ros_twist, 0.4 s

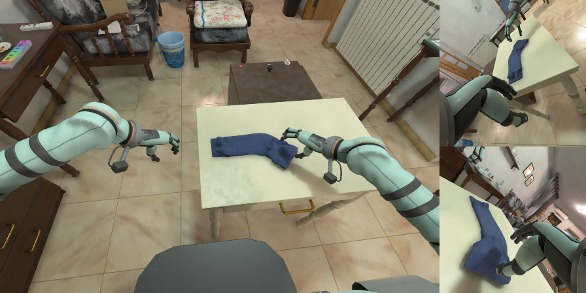R 436 -277 862, 30 20 -93, 77 52 36, 58, tips 13 4 104, 17 75 105, 3 75 105. L 423 113 897, 0 0 -100, -45 89 0, 40, tips 12 -13 105, 18 -66 106, 3 -66 105. Base. Head -6 49. Camera 135 -8 1354, 55 -7 -83, -10 -99 1

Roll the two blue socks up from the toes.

right_twist: {linear: {x: -0.017, y: -0.033, z: -0.019}, angular: {x: -0.01, y: 0.02, z: 0.00}}
right_gripper: {position: 0.057}
right_thumb: {thumb_x: 0.000, thumb_y: 0.000, thumb_z: 0.000}
right_index: {index_x: 0.000, index_y: 0.000, index_z: 0.000}
right_middle: {middle_x: 0.000, middle_y: 0.000, middle_z: 0.000}
left_twist: {linear: {x: 0.000, y: -0.001, z: 0.000}, angular: {x: 0.00, y: 0.00, z: 0.00}}
left_gripper: {position: 0.040}
left_thumb: {thumb_x: 0.000, thumb_y: 0.000, thumb_z: 0.000}
left_index: {index_x: 0.000, index_y: 0.000, index_z: 0.000}
left_middle: {middle_x: 0.000, middle_y: 0.000, middle_z: 0.000}
cmd_vel: {linear: {x: 0.000, y: 0.000}, angular: {z: 0.000}}
head: {pan: 0.00, tilt: 0.00}
